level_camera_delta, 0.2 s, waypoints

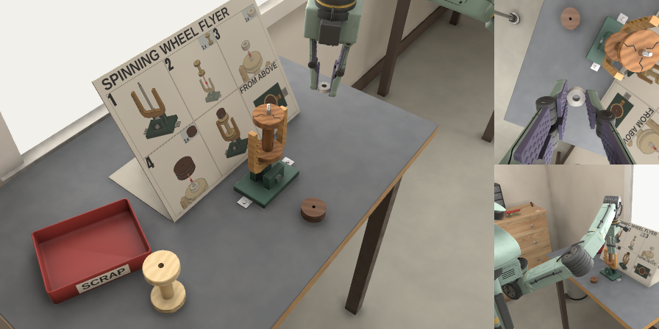R 131 526 719, -1 100 1, -97 -1 23, 22. Base. Camera 763, -1 72 70, 100 1 0

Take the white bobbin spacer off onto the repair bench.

R540530510499513499490 B500500500
